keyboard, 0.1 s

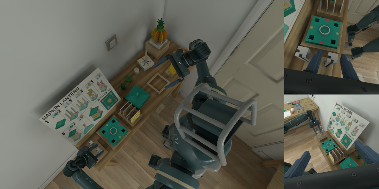R 97 746 410, -79 53 -30, -42 -11 90, 110. L -253 1107 110, 45 74 51, 75 0 -67, 44. Base. Camera 1247, 0 92 39, 100 -1 0

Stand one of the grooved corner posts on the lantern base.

L> x40
